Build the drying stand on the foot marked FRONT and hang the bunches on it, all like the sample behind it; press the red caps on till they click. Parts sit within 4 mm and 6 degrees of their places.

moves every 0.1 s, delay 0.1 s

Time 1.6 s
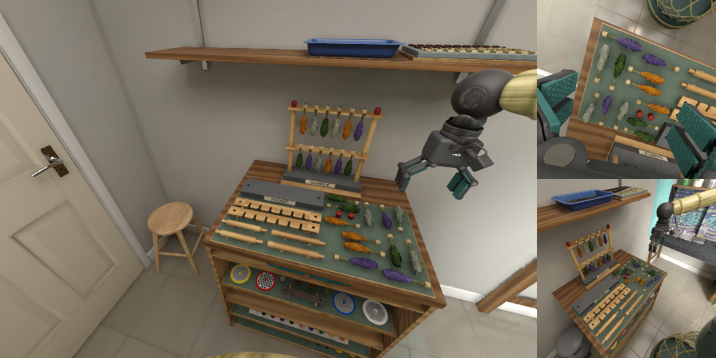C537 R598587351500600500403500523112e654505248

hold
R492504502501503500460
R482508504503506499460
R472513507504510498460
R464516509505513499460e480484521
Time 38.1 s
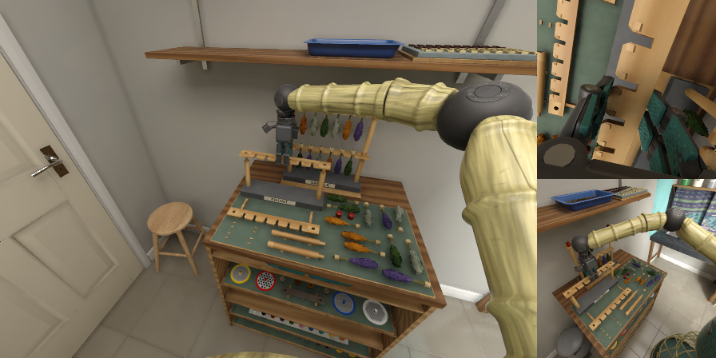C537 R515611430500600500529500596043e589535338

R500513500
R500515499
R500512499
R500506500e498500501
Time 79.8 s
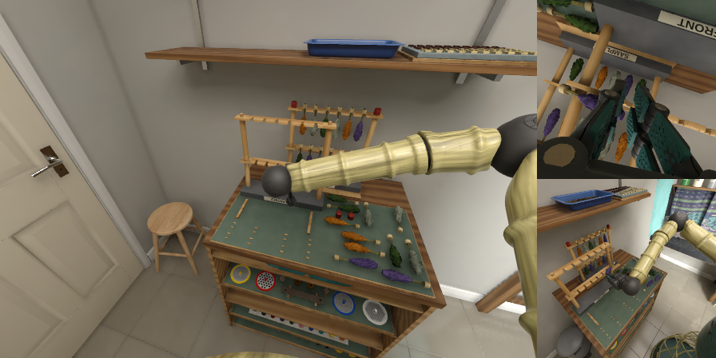C537 R521615407537546581408507539014e608546333

R478496509
hold
hold
R502500499500500499500
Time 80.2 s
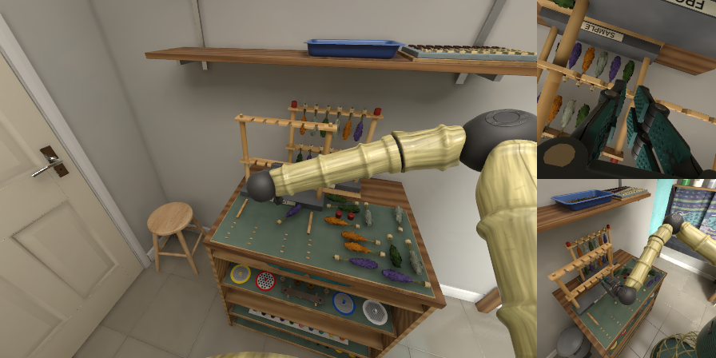C537 R515614409536540584407505537014e603546336

hold
R499500500500500500500
hold
hold
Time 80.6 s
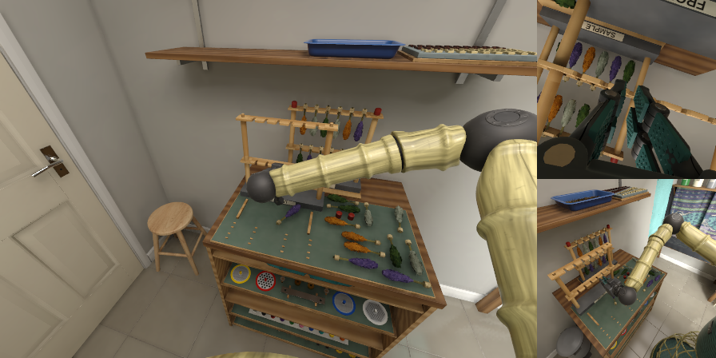C537 R515614409537540584407506537014e603546336

hold
hold
hold
hold
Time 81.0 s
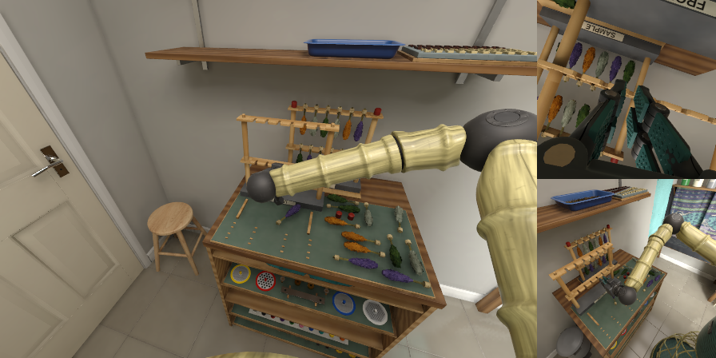C537 R515614409537540584407506537014e603546336

hold
hold
R499502497498500502519
R498506495495501504500
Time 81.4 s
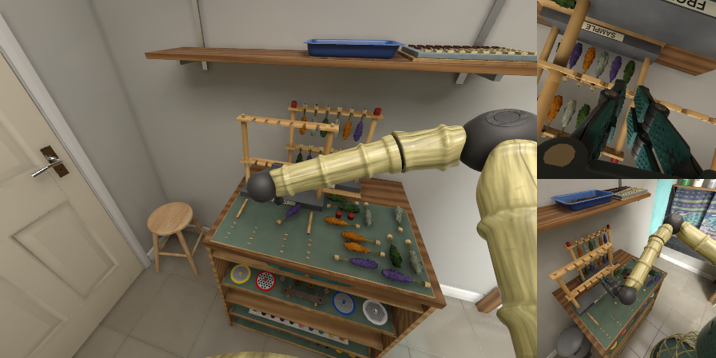C537 R515615409536541584407505537017e603546336

R498509493492502506500
R497511491489503508500
R497513489487504509500
R497515489486504510500e510517500
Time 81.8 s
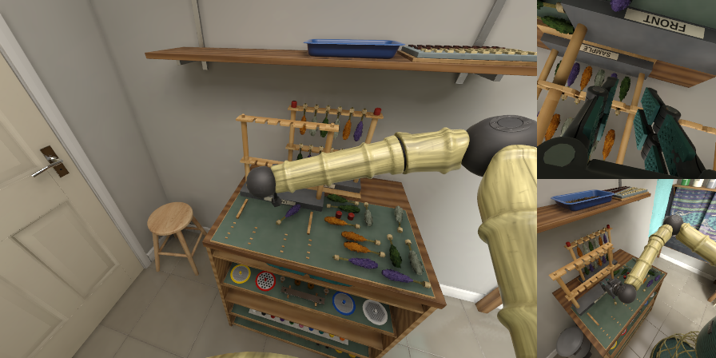C537 R514619406534554576408501540033e605549336

R496515489486504510500
R496515489486505510500
R496514489486506510500
R495514489486506511500
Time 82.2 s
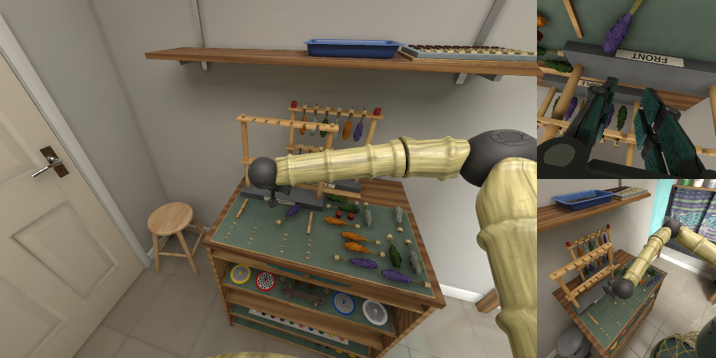C537 R512626400529576558412496548033e609557336

R495514489486506510500e508519500
R496513489486506510500e507521500
R495514488486506510500
R494514488486506509500
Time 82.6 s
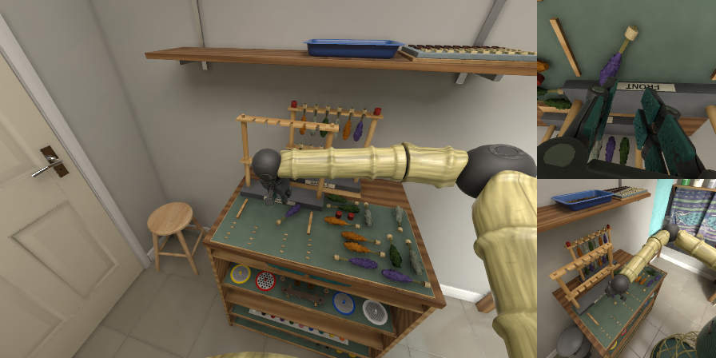C537 R510632395520590539418494557033e612565336

R494513489486507509500
R493514488486507509500
R493514488486507509500
R493515487486508509500
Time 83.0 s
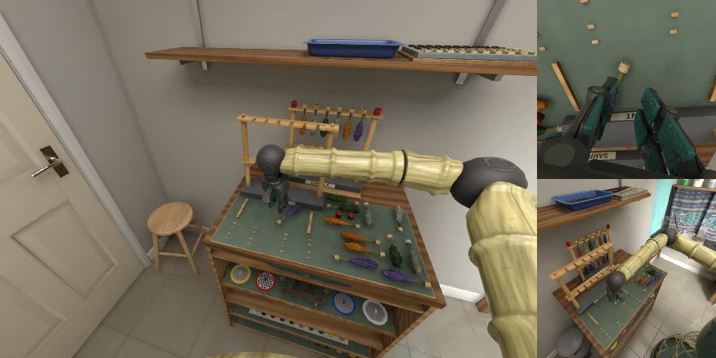C537 R508637391512597520424496565033e613571336

R494512489488507508500e503523501
R494511491490506506500
R495508494493504504500
R497504496496502503500
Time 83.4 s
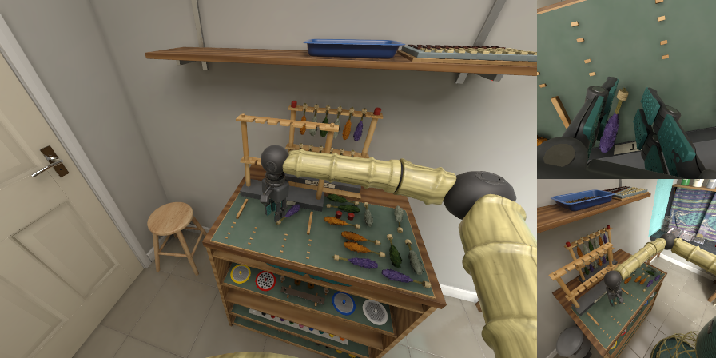C537 R505643386502600503432500573033e613580336

hold
R500500499
hold
R499500500
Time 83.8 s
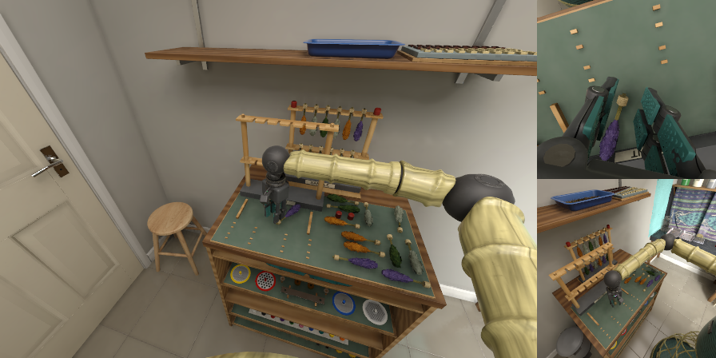C537 R504643386500600500433500574033e614582336

R499502500
R501511500500501500500
R501521501
R501525501
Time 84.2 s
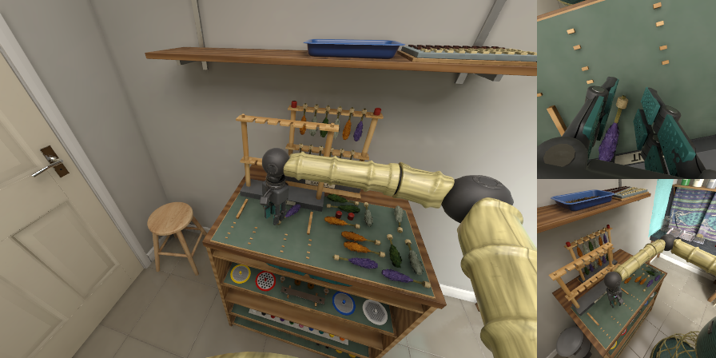C537 R505647386500600500433500574033e614582336

R500523500
R500518499
R500514499e499509500
R500508500e499508500
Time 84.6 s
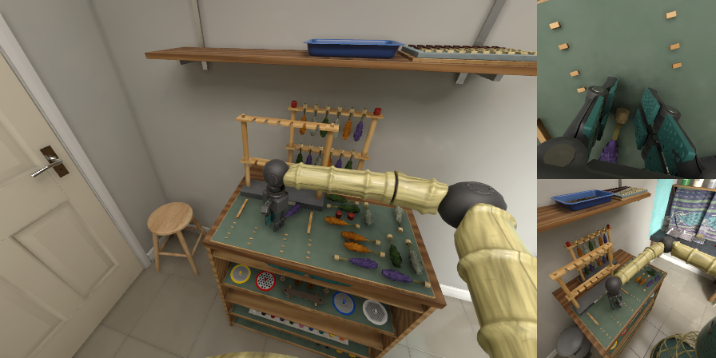C537 R505656386500600500433500574033e614587336

hold
R500500500
R500500500500500500481
hold
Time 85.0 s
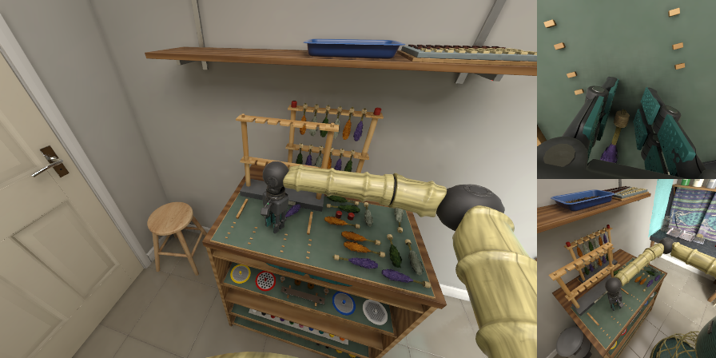C537 R505657386500600500433500574033e614589336

hold
hold
R499499500
R499491500
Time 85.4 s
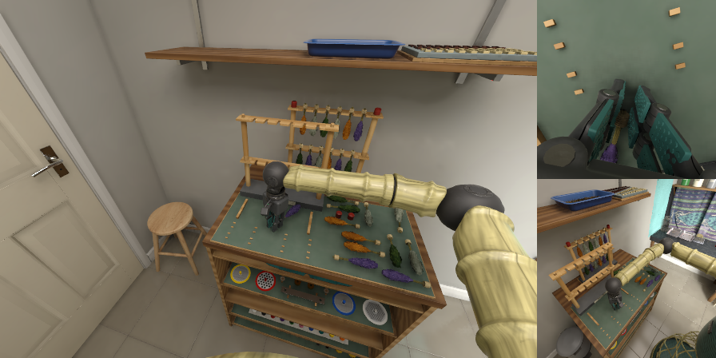C537 R505657386500600500433500574016e614589336

R500483500500501500500
R500480500501505500500
R499483501502510500500
R498487502504514501500
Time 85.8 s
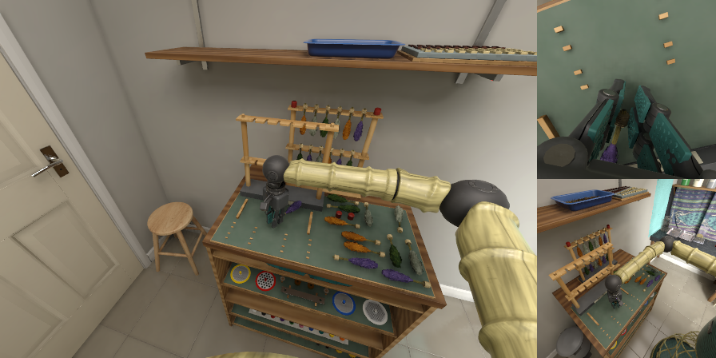C537 R505651386500600501437499578016e614586336

R498490502505516501500
R498491502506517501500
R497491503506518502500
R497490504506518503500
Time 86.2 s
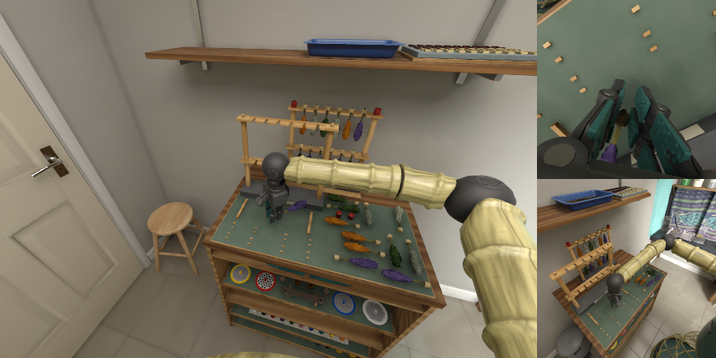C537 R504646387500600509458492590016e615582336

R497490504506517504500e504502499
R497491504507517504500e504504499
R497491505507517504500e502501499
R496490506507516504500e502498500
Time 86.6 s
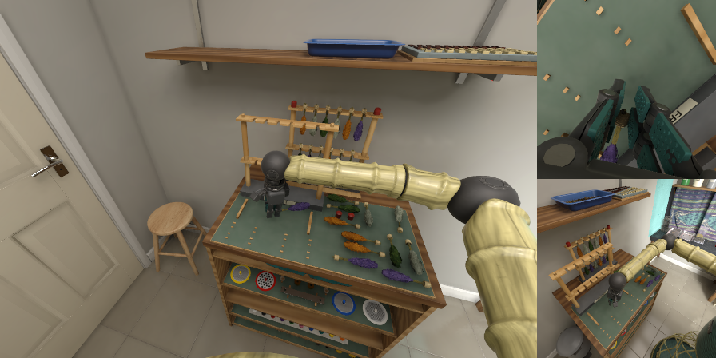C537 R503642389498598519484481597016e616582335

R496490506507516505500e501499500
R496490506508516506500e501500500
R495490506508516506500e501501500
R495490507508516506500e500500501
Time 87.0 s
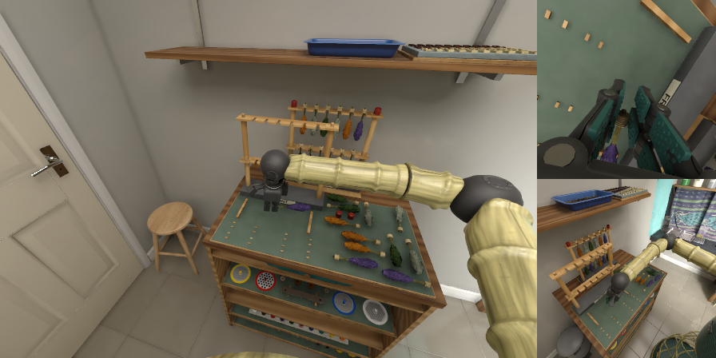C537 R501637392496595531510470595016e616581335

R495490508508516506500e499501501
R495490508509515507500
R495490508509514507500
R495489508509514507500
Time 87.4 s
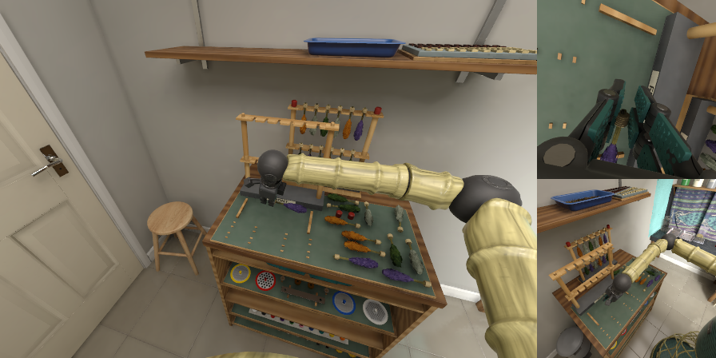C537 R499632396496589545537460584016e616582335

R495489509510515507500
R495490509510514508500
R495490509510513508500
R495490509510513508500e496512502
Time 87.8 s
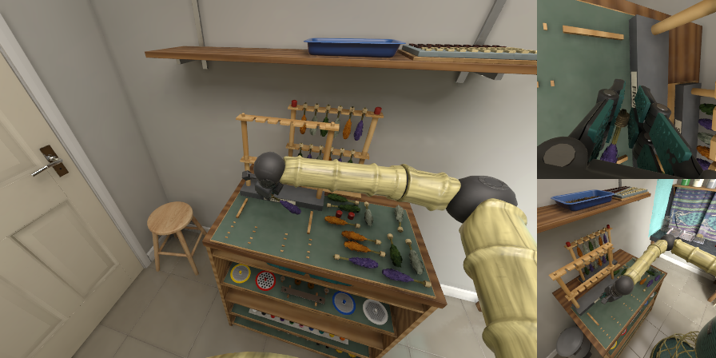C537 R497628399497582557556455569016e615582335

R495489510511513508500e493512503
R495490510511513508500
R495490510512512509500
R496490510512512509500
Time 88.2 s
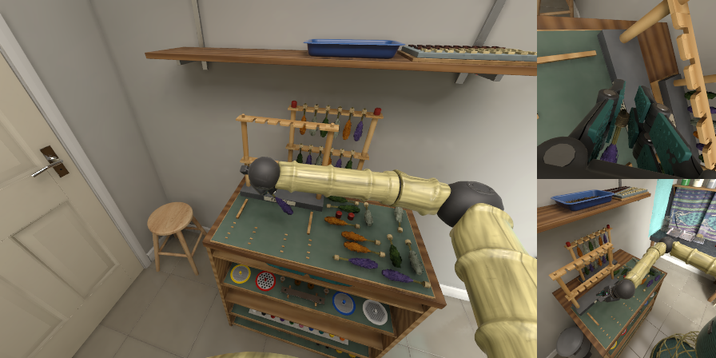C537 R495624404500572569574453549016e613587337

R496491510512511509500
R496491511512511509500
R496491511513511509500
R497490511513511508500
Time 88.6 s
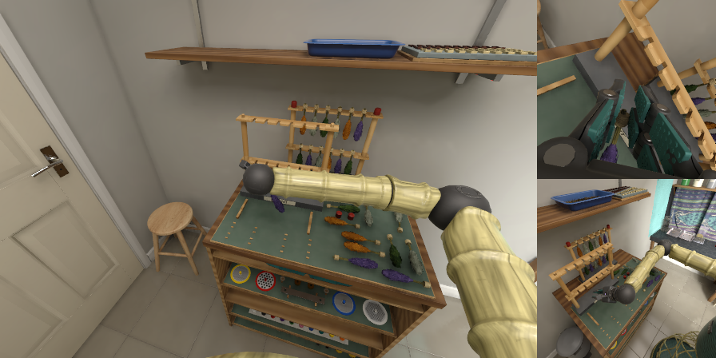C537 R493620408503558581587458527016e610591338

R498491510513510508500
R498491511514509509500
R498492511514509509500
R499492511514509509500e490516502
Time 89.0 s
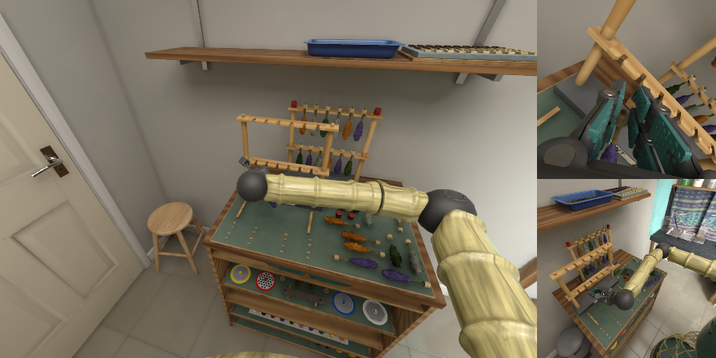C537 R492616414510540591595468503016e604597340

R500493511515509508500
R500493510515509508500
R501494510515508509500
R502495510515507509500
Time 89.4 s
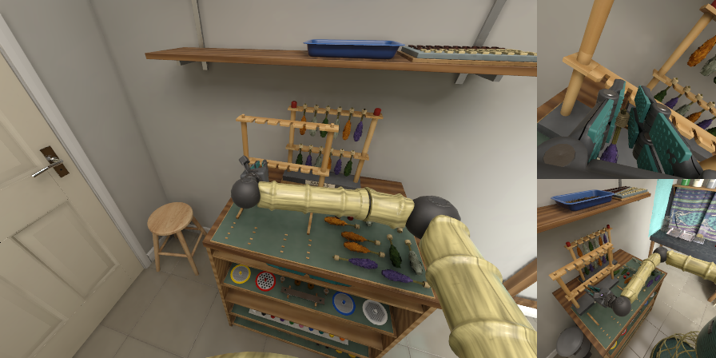C537 R492613418518523596597480487016e601602340

R503495510515507508500
R503495509514506506500
R502497507512505505500
R502498505508504504500
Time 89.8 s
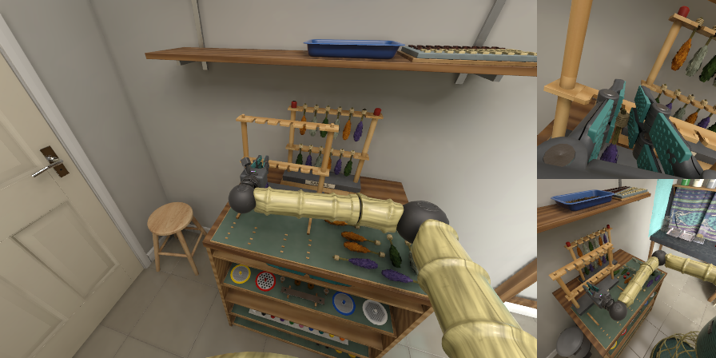C537 R494611422525505597597495475016e597607341

R501499502505502502500
R500499501
hold
hold
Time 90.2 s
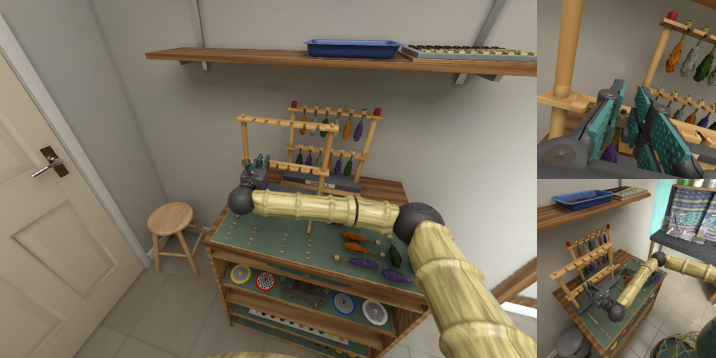C537 R494611423528500596596499472016e595608341

hold
R502500505
R503501510
R505501515
R505500518
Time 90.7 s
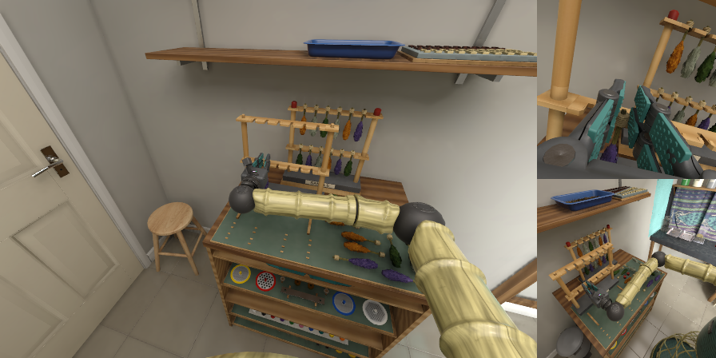C537 R495611426528500596596499472016e595608341

R505500517
R503500512
R502501506
R500502502500500500512
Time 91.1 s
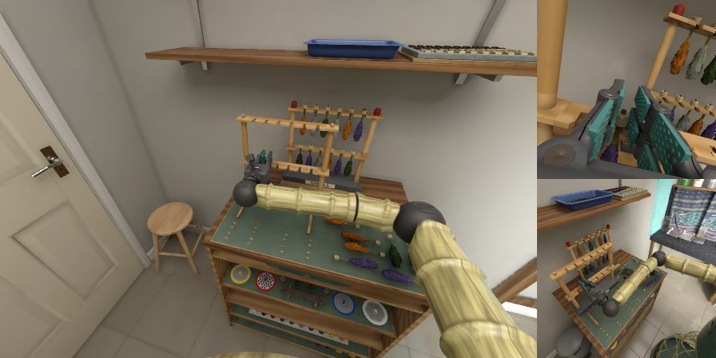C537 R497611432528500596596499472016e596607341

R500502500
hold
hold
R500500498
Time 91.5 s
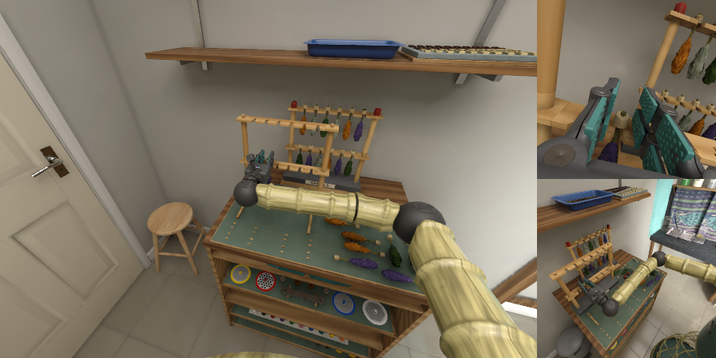C537 R497612433528500596596499472028e596608341

R497499491
R495498483500500500504
R493497474499499500500
R494498470498497499500
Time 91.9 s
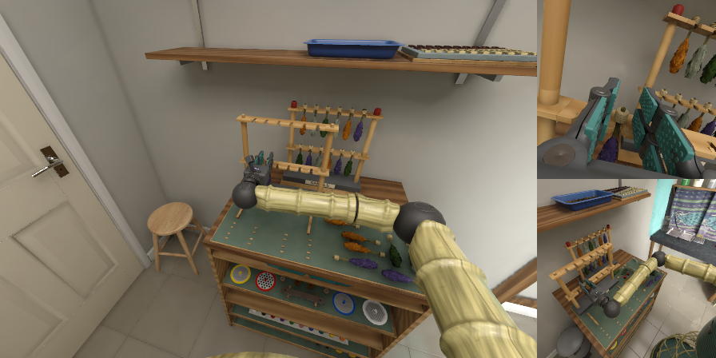C537 R496612428528500596596499472032e596608341

R504501473494492499500
R518506479489489500500
R530509481486489501500
R537511482484491501500
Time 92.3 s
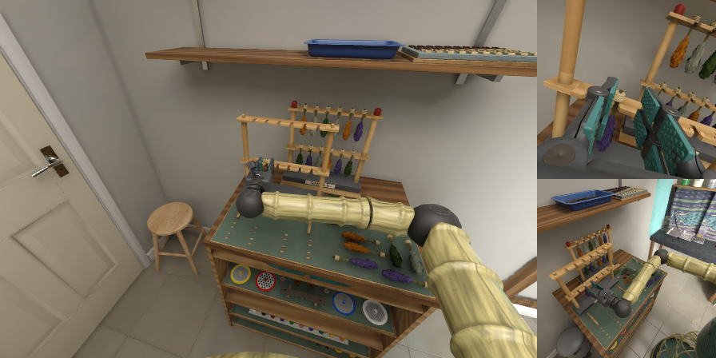C537 R500613417516511598599496485032e611607335

R541512483483494502500
R543513483482496502500e548498470
R546515483481497503500e546496468
R548515483481498503500e544493467
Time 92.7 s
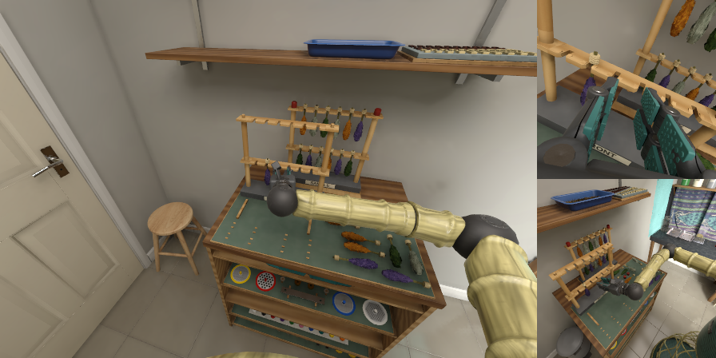C537 R517619409507536593600496494032e632605322

R548514484482499503500
R548514484481500503500
R549514484481501503500
R550513484481501503500e533491465
